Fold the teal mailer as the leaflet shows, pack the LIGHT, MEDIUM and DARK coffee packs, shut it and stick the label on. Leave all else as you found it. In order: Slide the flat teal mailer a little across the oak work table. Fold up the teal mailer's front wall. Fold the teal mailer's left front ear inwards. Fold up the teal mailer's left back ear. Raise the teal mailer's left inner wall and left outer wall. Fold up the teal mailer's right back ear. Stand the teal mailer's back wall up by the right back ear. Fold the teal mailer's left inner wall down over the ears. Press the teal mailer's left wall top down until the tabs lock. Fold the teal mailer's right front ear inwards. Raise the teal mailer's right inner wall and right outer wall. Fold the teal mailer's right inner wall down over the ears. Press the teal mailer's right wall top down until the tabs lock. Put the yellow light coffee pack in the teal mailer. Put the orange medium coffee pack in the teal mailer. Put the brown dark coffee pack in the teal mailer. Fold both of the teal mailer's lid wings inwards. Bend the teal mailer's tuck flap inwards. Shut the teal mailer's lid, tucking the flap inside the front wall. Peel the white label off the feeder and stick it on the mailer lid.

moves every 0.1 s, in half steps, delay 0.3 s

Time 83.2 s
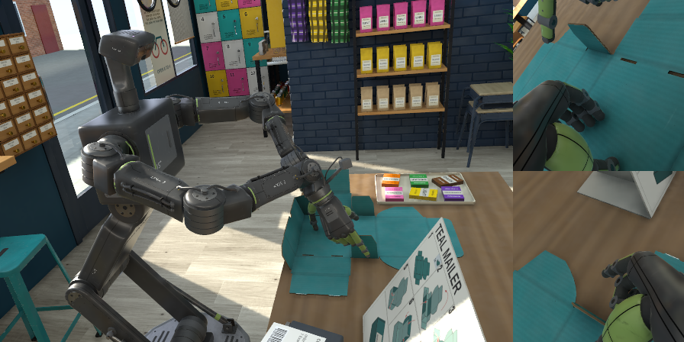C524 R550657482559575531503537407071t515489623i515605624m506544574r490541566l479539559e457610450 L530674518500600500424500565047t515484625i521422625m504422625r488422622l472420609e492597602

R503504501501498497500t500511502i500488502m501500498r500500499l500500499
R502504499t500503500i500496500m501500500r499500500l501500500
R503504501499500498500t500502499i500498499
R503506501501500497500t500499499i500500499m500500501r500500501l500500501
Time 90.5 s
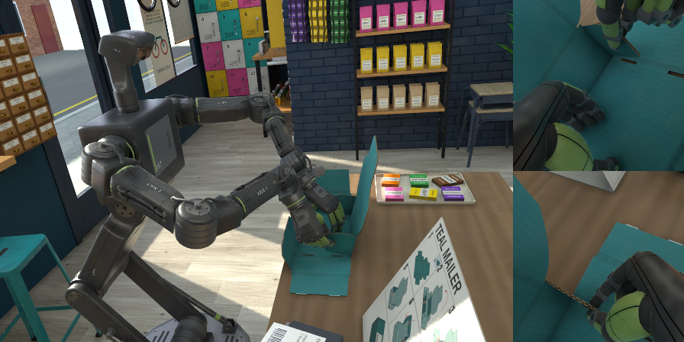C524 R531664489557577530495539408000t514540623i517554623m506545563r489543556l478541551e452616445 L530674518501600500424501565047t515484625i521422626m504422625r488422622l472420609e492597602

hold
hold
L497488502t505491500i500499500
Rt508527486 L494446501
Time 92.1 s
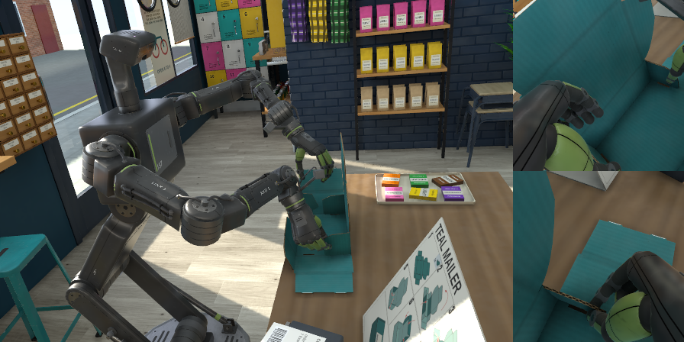C524 R529668490553582522493530405000t514540623i517551623m506545562r489543556l478541551e454616449 L525637540498598480416509554059t515490624i521416626m504417625r488415622l472413609e484581632

L490470601476484508500t500504500l500497499
L492472600476484508500t500505500i500496500m500495500r500496500l500495498
L495480593478486507500
Rt510530485 L498498586483490506500
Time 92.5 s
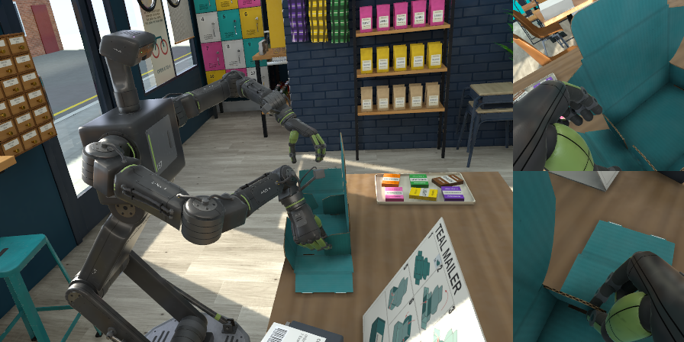C524 R529668490553582522493530405000t514540623i517551623m506545562r489543556l478541551e455616449 L523630561497592462410514541069t515495624i521411626m504411625r488410622l473411609e467584654

L509534570490494504500
L517568550
L517582523
L508580502e517508494
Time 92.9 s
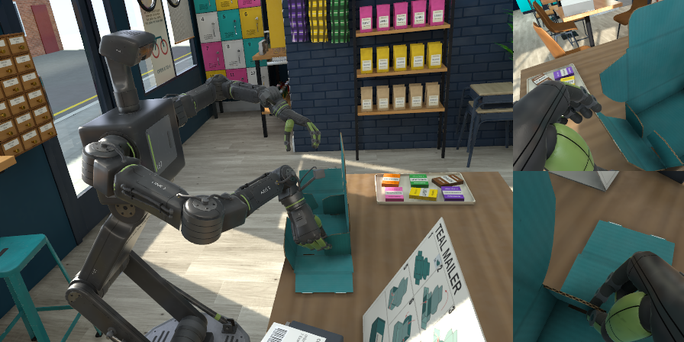C524 R529668490553582522493530405000t514540623i517551623m506545562r489543556l478541551e455616449 L522628581498586448406515530076t515499624i521408626m504408625r488408622l473406607e449589667

L503576489e524504490
L500570486
L500544488500500500500
hold
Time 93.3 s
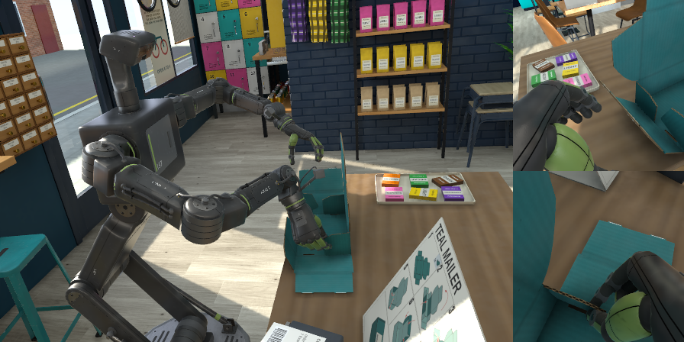C524 R529668490553582522493530405000t515540623i517551623m506545562r489543556l478541551e455616449 L525644585497585448406515530076t515499624i521408626m504408625r488407622l473406607e448591667

hold
Rt511530484i504481490
hold
hold
L501498497
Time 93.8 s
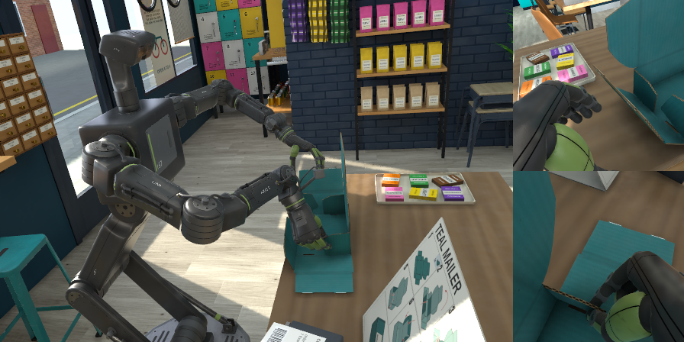C524 R529668490553582522493530405000t515540623i517551623m506545562r489543556l478541551e455616449 L525652583497585448406515530076t515499624i521408626m504408625r488407622l473406607e452593666

L502498496
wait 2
L499500498
Ri504482491
L490504492500498500500
R497518499 L475510478500492500500
R497520499 L464512468500488500500
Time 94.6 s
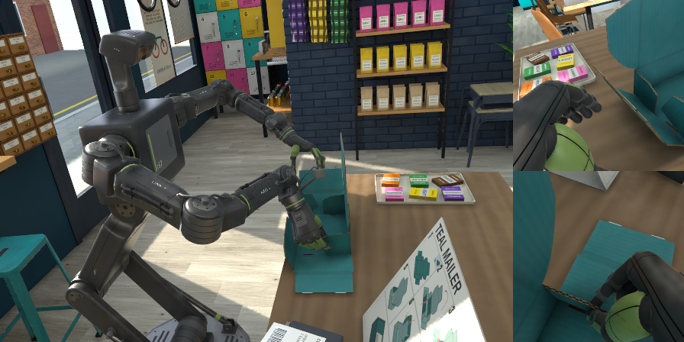C524 R529668490553582522493530405000t515540623i517551623m506545562r489543556l478541551e455616449 L525652583497585448406515530076t515499624i521408626m504408625r488407622l473406607e452593665

R497522499 L464504461500490500500
R500526500 L471498454502492499500
R500528500t503528486i504478488 L481488443503494493500
R498530501 L488482439504496488500
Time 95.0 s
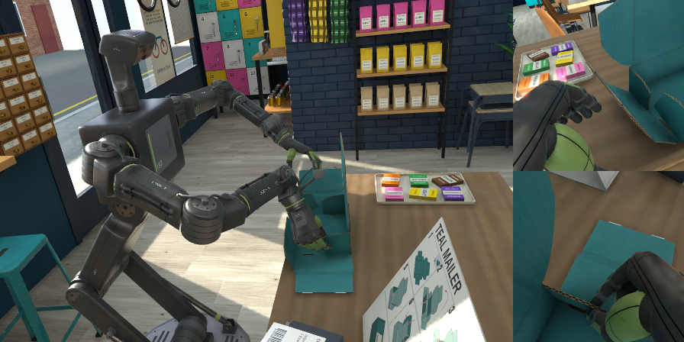C524 R529668490553582522493530405000t516540623i517551623m506545562r489543556l478541551e455616449 L520654578500585448404515524076t515499624i521408626m504408625r488407622l473406607e451595666

L492480439504496483500
R498528501 L492484441504494483500i500499500r500499500l500499500
L491494456503486479500
R498528501500498504500 L493502469502476477500t500501500
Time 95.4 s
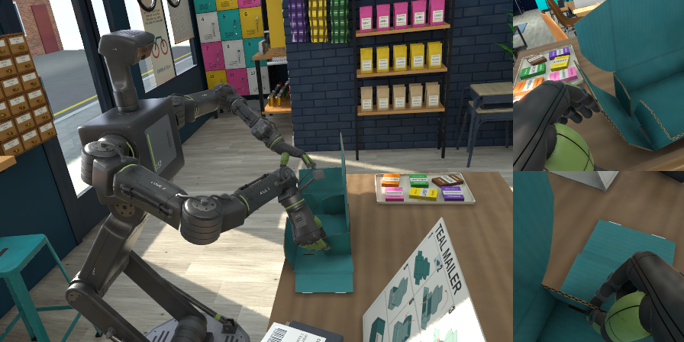C524 R529668490553582521493530405000t516539623i518550622m506545562r489543556l478541551e455616449 L516652569506586450404519521076t515499624i521408626m504408625r488407622l473406607e455598663

L491504475501472476500
L491506475500472474500i501499499m500499500
L494508475501472476500
L494508475503472475500i501499499r500499500
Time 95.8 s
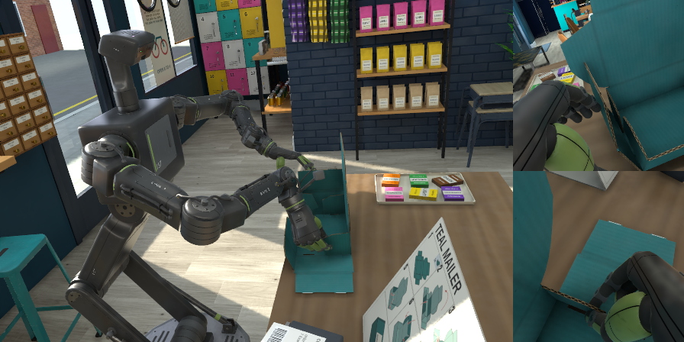C524 R529668490553582521493530405000t516538623i518549622m506545562r489543556l478541551e454616449 L515651560524585454406532511077t515499624i521407626m504408625r488407622l473405607e462604658

L493508474503472475500i501499500
L494510475501472476500
L500510477503476479500
L505508478504482483500i500500501e519534443
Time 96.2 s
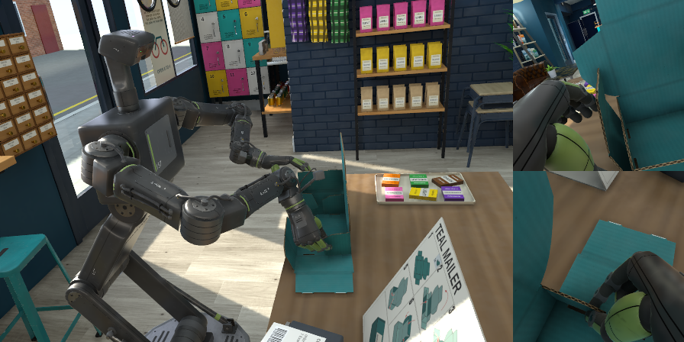C524 R529668490553582522493530405000t515538623i518549622m506545562r489543556l478541551e454616449 L514652556548579462413549492078t515500624i521406625m504407625r487406622l473405607e468617648

L518504479504490488500i500501501
L526502481505498492500
L524502482508510497500
L520502483508520502500i501501500
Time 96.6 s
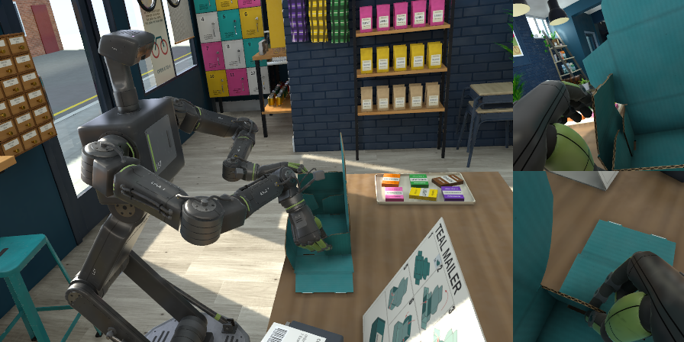C524 R529669490553582522493530405000t515538623i518549621m506545562r489543556l478541551e454617449 L514653552566570473425562478079t515500624i521405625m504407625r487406622l473405607e473628634

L515502483509528504500
L511502484510530505500i501501500
L507502489508520505500t501499500i501501500
hold
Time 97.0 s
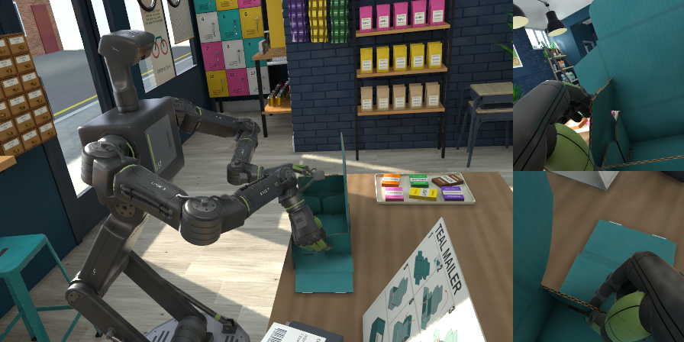C524 R529669490553582522493530405000t516538623i518549621m506545562r489543556l478541551e455617449 L518653548566570473426565485079t514500624i521406626m504407625r487406622l473405607e474627633

L502500496
Lt502499501
L501500494503504501500
L505502490509512504500e508478505
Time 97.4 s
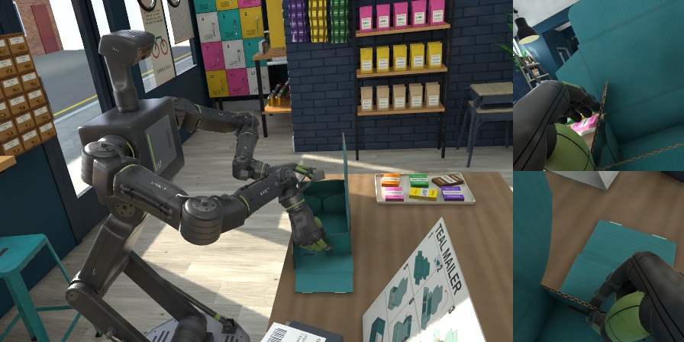C524 R529669490553582521493530405000t516538623i518549621m506545562r489543556l478541551e455617449 L520653546560573467423564499079t514500624i521407625m504407625r487406622l473405607e474622637

L509502485517522508500
L513504483522522512500
L512506481527518516500
L510510482527514521500
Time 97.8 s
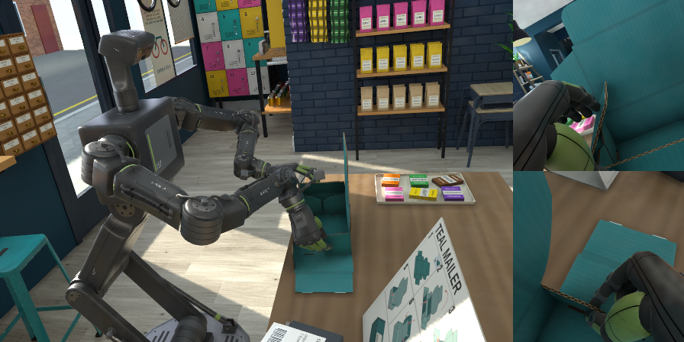C524 R529669490553582522493530405000t516538623i518549621m506545562r489543556l478541551e455616449 L520654545557575467422562506079t516501625i521407625m504407625r487406622l473405607e474620637

L508512483525512525500t500498500
L510514486524512527500t500497500e523458481
L510516486524514527500e523456481
L509518492524518523500e517464485
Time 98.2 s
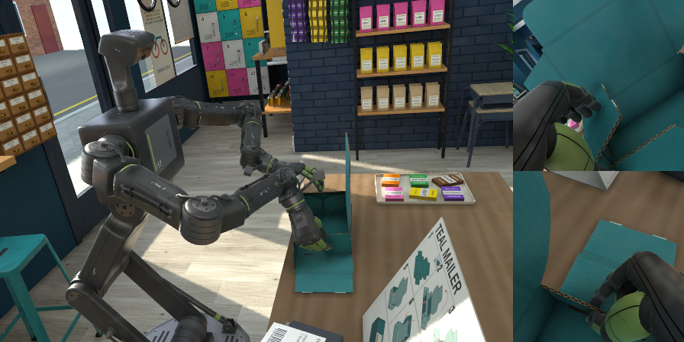C524 R529669490553582522493530405000t516538623i518549621m506545562r489543556l478541551e455616449 L521655542543586474417549526080t516501625i521407625m504407625r487406622l473405607e478613637

L505520497522520519500e511470491
L504516500515514512500t499498500e507478496
L503510501
Li499499500m500502501
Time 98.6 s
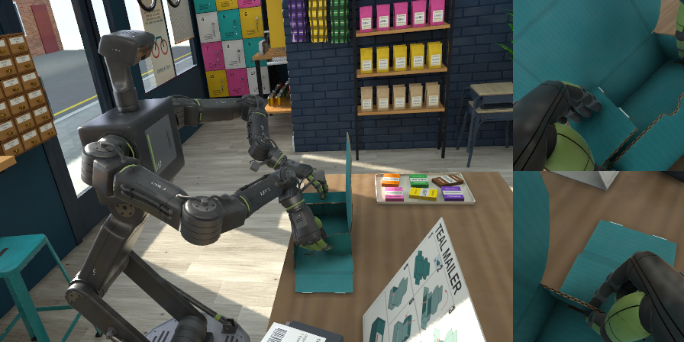C524 R530668490553582522493530405000t516538623i518549621m506545562r489543556l478541551e455617450 L522658541524596486415527545079t517500625i522407625m504405624r487406622l473405607e483603633

Lt498498500
Lt497499500m500503501
hold
Lt497502500i500497500m500500501r500497500l500497499
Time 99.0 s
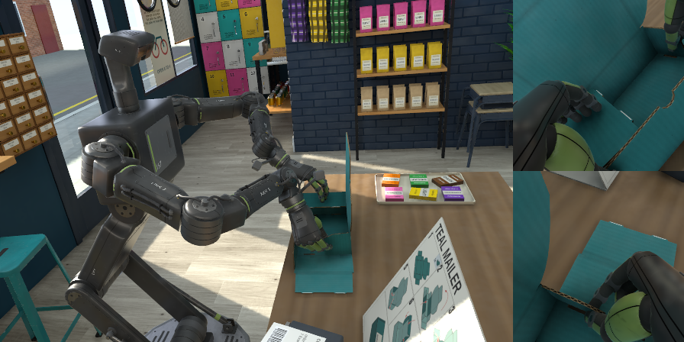C524 R530669490553582522493530405000t516538623i518549621m506545562r489543556l478541551e455617449 L522658541522597488416525548079t517500624i521406625m504404625r487406622l473405607e483602633

L497506507502504503500t497503500
R497526502 L494506509503506505500t497506500i500495500m500496501r500495500l499495498
R497524502 L492508510503508505500t498505500r500496500
R498522501 L492508510503510505500t499504500m500498500
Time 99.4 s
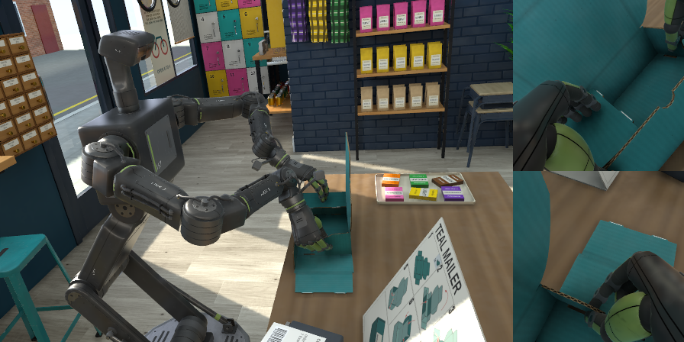C524 R530669490553582522493530405000t516538623i518549621m506545562r489543556l478541551e455617449 L522658541522597488416525548082t515501624i521404625m504404625r487404622l473404607e483602633

R498520501 L496506512502518503500t500502500i500499500
R500518500 L500506514502526503500t501499500i500501500m501500500
R500516500 L503506520502532503500t502493502i500504501m500502500r500504500l501503501
R501514502 L506506520501534502500t502483503i500508502m500505501r500502500l501502501
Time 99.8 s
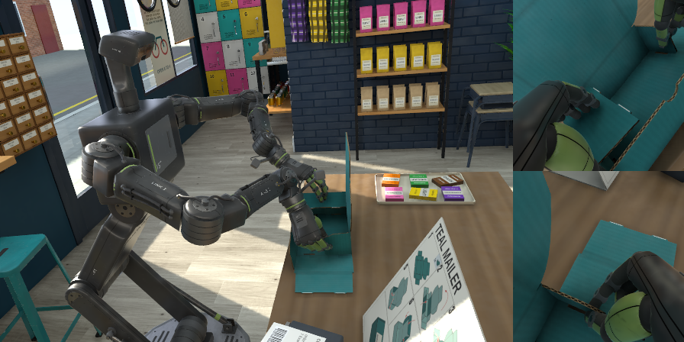C524 R530668490553582522493530405000t516538623i518549621m506545562r489543556l478541551e455617450 L520659543519597487419523555095t513508624i521400625m504397625r487400622l472400605e482600636

R503512501 L507504515500530500500t502472503i500514502m500510501
R503510501 L506506510500524500500t501475501r500503500l500501501
L504506507498518501500t501477499i499513501m500509501
L505506504497514499500t502480498i499511500m500507500
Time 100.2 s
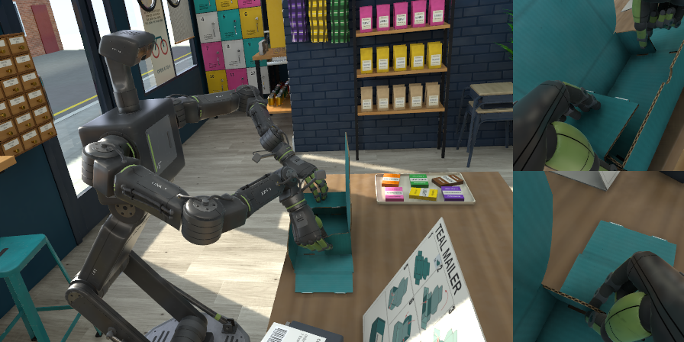C524 R530668490552582522493529405000t515538623i518549621m506545562r489543556l478541551e455616450 L521659546516597483434523572082t515497627i521404626m504397625r487401622l472402606e478597641

L507504503496514498500t502482497i499511500m500508500r500503500l500502501
L507504503496514498500t502485496i500510499r500503500
L507504500497514499500t503481494i500520497m500514499r500506500l500505502
L507504500497514499500t503480492i500521496m500517498r500508500l500506502
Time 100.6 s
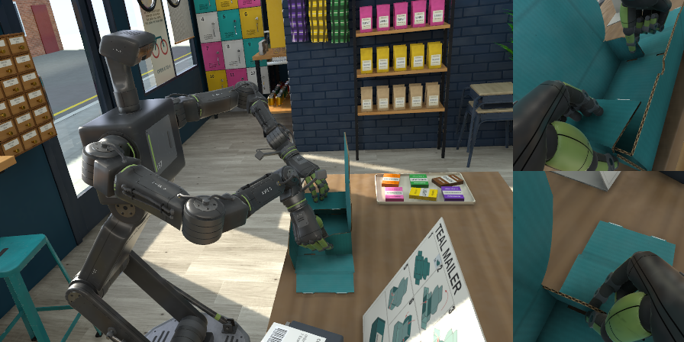C524 R530668490552583522493529405000t515538623i518549622m506545562r489543556l478541551e455616450 L522659547515597478445526579055t514479627i521414627m504405626r487404622l472404606e477593643

L507504500496512498500t502491496i500512498m500514499
L506504499495510496500t502507499i500499499m500505499r500506500
L506506499495506496500t501516501i500491500m500501500r500504500l500504500
L505506497493504497500t501514501i500492500m500502500r500506500
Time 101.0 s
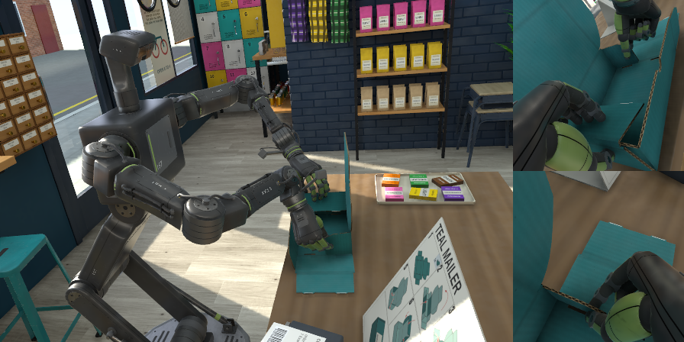C524 R530668490552583522493529405000t515538623i518549622m506545562r489543556l478541551e455616450 L524659547514595473455530584037t514472624i521426626m504416625r487411622l472409609e478588642

L503506498493502497500r500504500
L501506497493502497500t500497500i500502500m500500501r500507500l500508500
L501506497492502495500t500489499i499506500m500501500r500506500l500508500
L502506496493502497500r500505500l500507500
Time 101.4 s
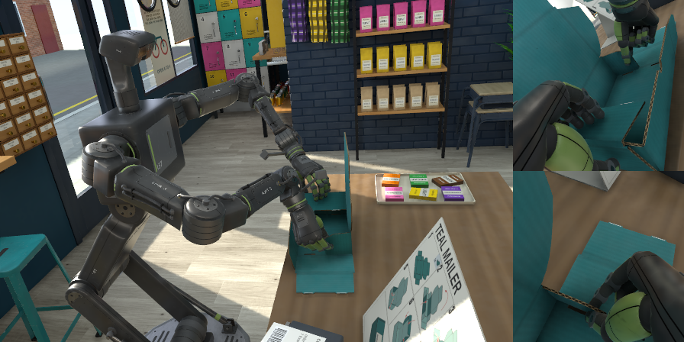C524 R530668490552583522493529405000t515538623i518549622m506545562r489543556l478541551e455616450 L525659546516593466460538584054t515487625i521419625m504419625r488418622l472414609e479587641

Lr500501500
L500504500498500501500
Lt501493499i500502499m500501500l500502500
Lt501494499
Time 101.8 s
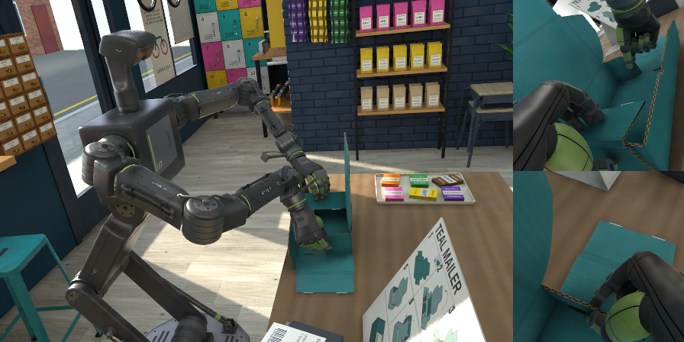C524 R530668490552583522493529405000t515538623i518549622m506545562r489543556l478541551e455616450 L526659545518590461463543582045t515482624i521424625m504420625r488421622l472422609e478590642

L501506494504502502500t501493499m500502500
L505506492509510504500e527446450
L510508494515518505500i500501500e535416424
L514508496518524505500e534422410
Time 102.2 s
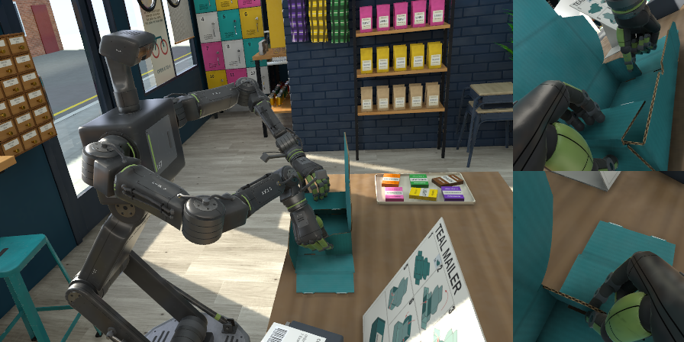C524 R530668490552583522493529405000t515538623i518549622m506545562r489543556l478541551e455616450 L525660546518590461463543582044t515481624i521425625m504419625r488421622l472424609e478590642

L516510495520526506500i500501500l500501500e525452423
L514516496523524507500e520480438
L514522496526520507500e519494443
L517532497529514505500e517500444
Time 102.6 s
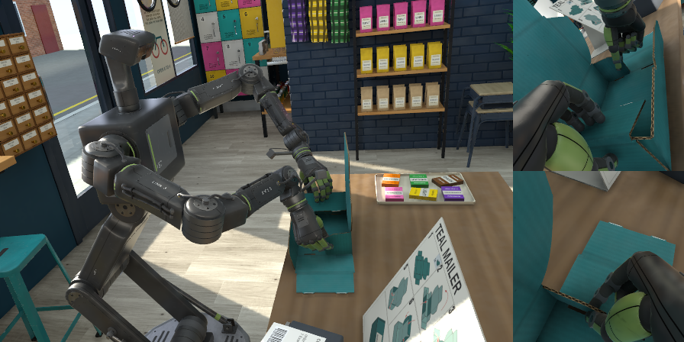C524 R530668490552583522493529405000t515538623i518549622m506545562r489543556l478541551e455616450 L527660545510594467475535590041t515479624i521426625m504420625r488421622l472424609e484576629

L518540498531512504500e518508442
L520548502531510504500e518516442
L523556507531510504500e518524442
L527560514528512504500r500501500e516532447
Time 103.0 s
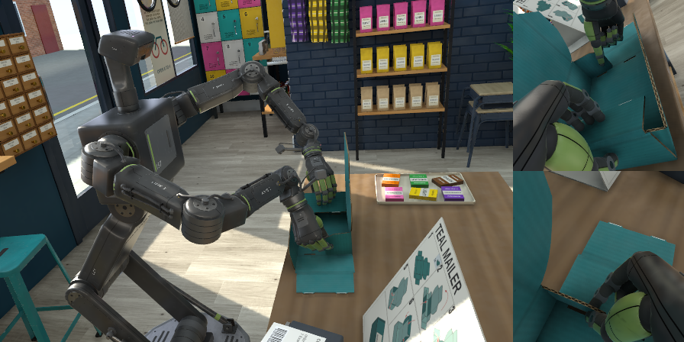C524 R530668490552582522493529405000t515538623i518549622m506545562r489543556l478541551e455616450 L530661544504598481488519597044t516480624i521424624m505419624r488420621l472425609e487573618

R506504501500500500500 L506504501498498501500e499500503
L504504502498496501500e496496509
L503506501504498502500e501494487
R498504501 Le503494482
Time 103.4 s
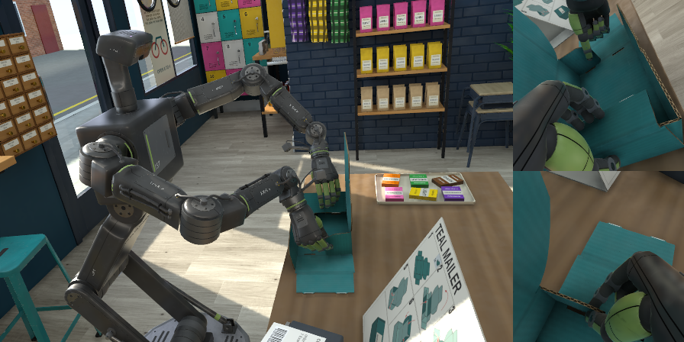C524 R530668489553582522493530405000t515538623i518549622m506545562r489543556l478541551e455616450 L532662542502600491498509600049t517482624i522420625m505417624r488420621l472425609e490574610

Rt506529486
hold
hold
R497508502 L485504507491494501500e496518535
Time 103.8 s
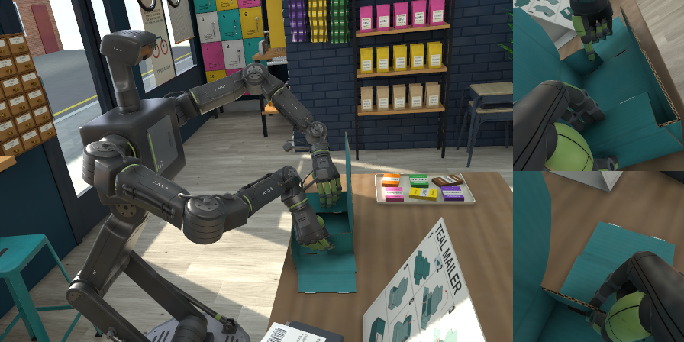C524 R531668490553582521493530405000t515538623i518549622m506545562r489543556l478541551e455616450 L533662543502599489496511599046t515482624i521423625m504418625r488421621l472425609e489573612

R496510500 L472502513478488499500e487532574
R494514501 L467498516473484498500e480540588
R494516501 L467498516473482498500t503494500m500503500e477548583
R496520500 L471496514473480495500m500503500e469554583
